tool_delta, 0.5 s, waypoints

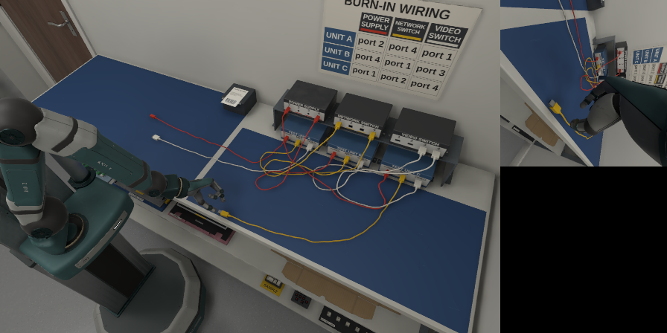R -196 878 541, 48 81 -34, 58 0 82, 17, tips 15 24 125, 15 69 125, 7 43 74. Base. Camera 1819, -8 78 62, 100 10 0

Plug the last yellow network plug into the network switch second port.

R537507558487468487501t500500500i500500500m500500500 B500500500
